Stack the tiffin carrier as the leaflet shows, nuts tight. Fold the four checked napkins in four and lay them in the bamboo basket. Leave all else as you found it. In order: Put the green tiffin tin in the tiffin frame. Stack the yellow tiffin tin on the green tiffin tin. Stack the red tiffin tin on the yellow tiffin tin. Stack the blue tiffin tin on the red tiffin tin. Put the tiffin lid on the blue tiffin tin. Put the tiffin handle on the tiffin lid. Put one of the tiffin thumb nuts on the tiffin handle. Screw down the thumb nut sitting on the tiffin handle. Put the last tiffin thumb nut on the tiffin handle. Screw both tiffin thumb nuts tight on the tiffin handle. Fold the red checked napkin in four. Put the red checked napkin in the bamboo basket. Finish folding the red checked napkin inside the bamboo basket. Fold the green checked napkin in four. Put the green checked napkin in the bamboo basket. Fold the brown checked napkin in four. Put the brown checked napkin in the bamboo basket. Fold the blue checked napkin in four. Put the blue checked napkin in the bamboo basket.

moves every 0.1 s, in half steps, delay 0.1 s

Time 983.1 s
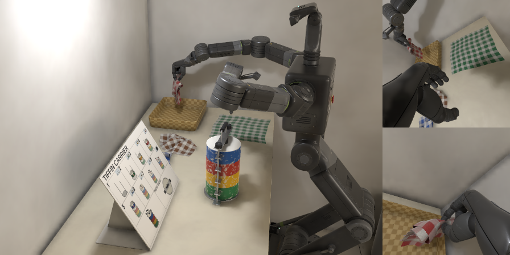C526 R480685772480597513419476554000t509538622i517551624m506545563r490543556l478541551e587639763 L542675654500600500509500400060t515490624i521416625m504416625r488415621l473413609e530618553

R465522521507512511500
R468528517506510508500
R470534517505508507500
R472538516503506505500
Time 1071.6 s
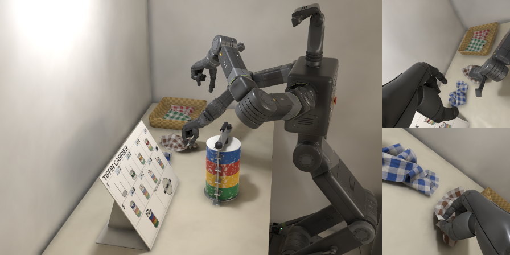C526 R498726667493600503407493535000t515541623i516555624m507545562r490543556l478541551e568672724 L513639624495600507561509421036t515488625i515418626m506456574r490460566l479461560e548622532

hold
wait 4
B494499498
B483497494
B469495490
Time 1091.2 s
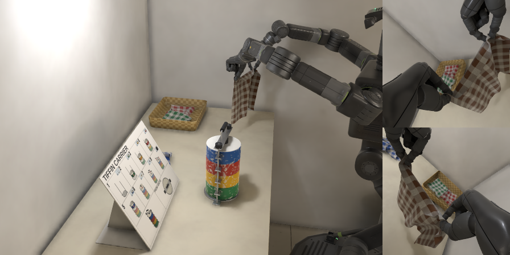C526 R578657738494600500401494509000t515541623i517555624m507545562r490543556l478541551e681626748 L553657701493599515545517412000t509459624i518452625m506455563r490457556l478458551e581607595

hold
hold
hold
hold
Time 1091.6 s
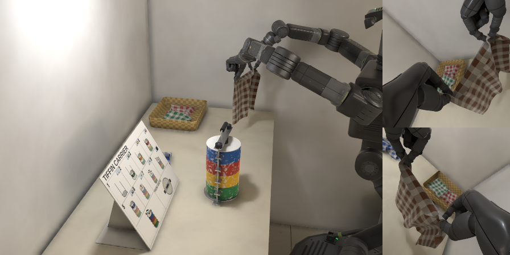C526 R578657738494600500401494509000t515541623i517555624m507545562r490543556l478541551e681626748 L553657701493599515545517412000t509459624i518452625m506455563r490457556l478458551e581607595

hold
hold
hold
hold
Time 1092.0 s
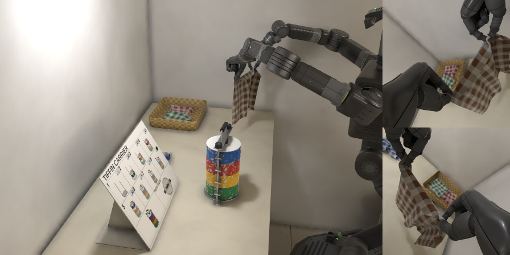C526 R578657738494600500401494509000t515541623i517555624m507545562r490543556l478541551e681626748 L553657701493599515545517412000t509459624i518452625m506455563r490457556l478458551e581607595

hold
hold
hold
hold
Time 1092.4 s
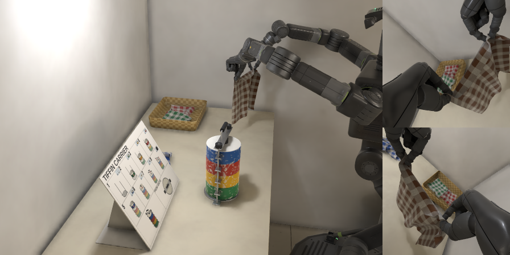C526 R578657738494600500401494509000t515541623i517555624m507545562r490543556l478541551e681626748 L553657701493599515545517412000t509459624i518452625m506455563r490457556l478458551e581607595

hold
hold
B497507494
B492520483
R502496494 B487534471
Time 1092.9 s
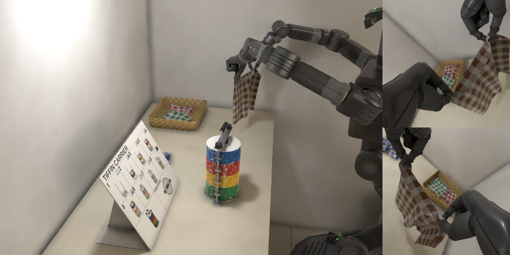C526 R580658738494600499401494511000t515541623i517555624m507545562r490543556l478541551e683626745 L554657702493599515543517411000t509459624i518452625m506455563r490457556l478458551e580607593

B485539466
B486535470
B491522482
hold
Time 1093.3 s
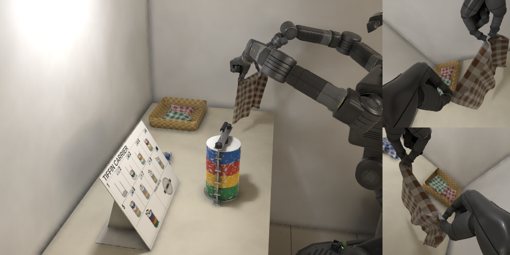C526 R586656727494600502402494519000t515541623i517555624m507545562r490543556l478541551e690626730 L557656693494598517536518408000t509459624i518452625m506455563r490457556l478458551e575607587

R505510522498500499500
hold
hold
hold
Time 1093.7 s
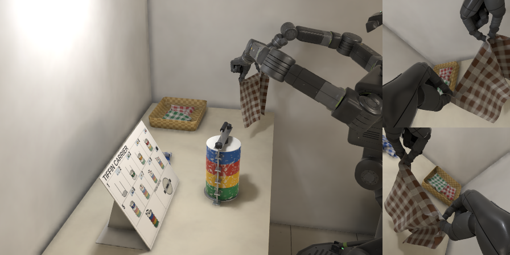C526 R587658732495600500402495519000t515541623i517555624m507545562r490543556l478541551e690626730 L558658698494599515536517408000t509459624i518452625m506455563r490457556l478458551e575607588

hold
hold
hold
hold
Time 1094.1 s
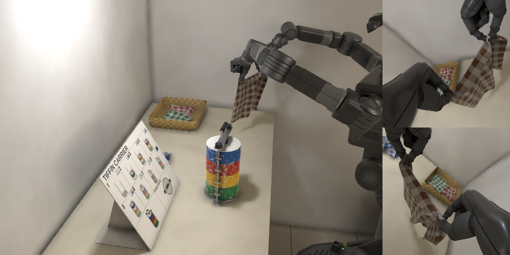C526 R587657730495600501402495519000t515541623i517555624m507545562r490543556l478541551e690626730 L558657696494598516536517408000t509459624i518452625m506455563r490457556l478458551e575607588

hold
hold
R501496496 L501496496
R501496496
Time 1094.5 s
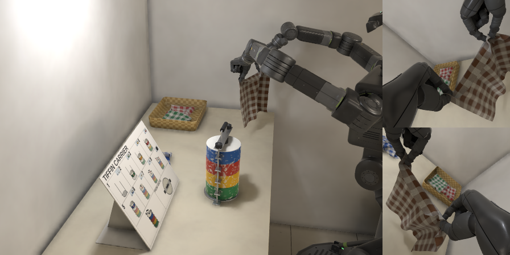C526 R587657730495600501402495519000t515541623i517555624m507545562r490543556l478541551e690626730 L558657697494599516536517408000t509459624i518452625m506455563r490457556l478458551e575607588

hold
hold
hold
hold
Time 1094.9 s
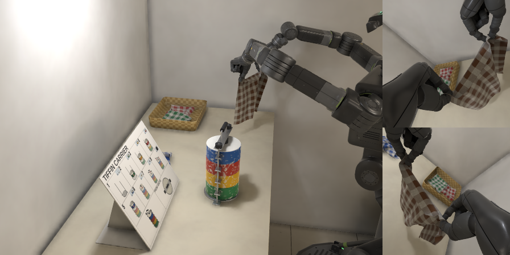C526 R587657730495600501402495519000t515541623i517555624m507545562r490543556l478541551e689626730 L558657697494599516536517408000t509459624i518452625m506455563r490457556l478458551e575607588

L501500496
hold
R502500494 L501500493
R504500485500496500500 L503500484500500500500
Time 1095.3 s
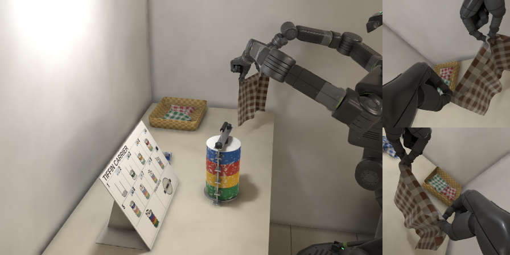C526 R587657730495600501402495519000t515541623i517555624m507545562r490543556l478541551e689626730 L558657696494599516536517408000t509459624i518452625m506455563r490457556l478458551e575607588

R506502474500492500500 L506502471
R509504461500488500500 L507504457498498499500
R511506449500486500500 L510506446497498500500
R512508445500484500500 L511506442497498500500
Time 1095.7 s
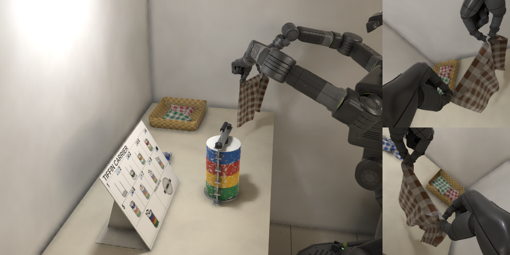C526 R588658723495600501401495513000t515541623i517555624m507545562r490543556l478541551e691626730 L559658690494599515537516409000t509459624i518452625m506455563r490457556l478458551e574605581

R513508449500484500500 L512508445497498500500
R514510452500484500500 L512510448497498497500e500486459
R514510455500484500500 L515512450496498499500e500488462
R514510455500482500500 L516512451496498499500e499494463
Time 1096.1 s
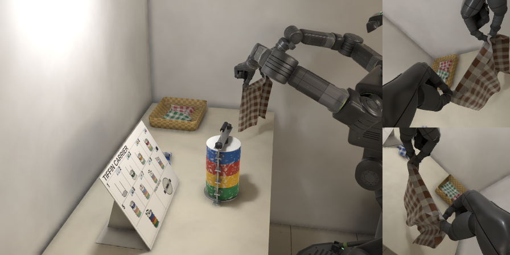C526 R590660714494600500400494503000t515541623i517555624m507545562r490543556l478541551e692627731 L562659680495599514538515409000t509459624i518452625m506455563r490457556l478458551e574603573

R515512456500482500500 L516514451e499496463
R517514457500482500500 L517514454497498500500e499496466
R517514460500484500500 L517512457497498500500e500496469
R520514462500484500500 L520514460496498499500e500498472
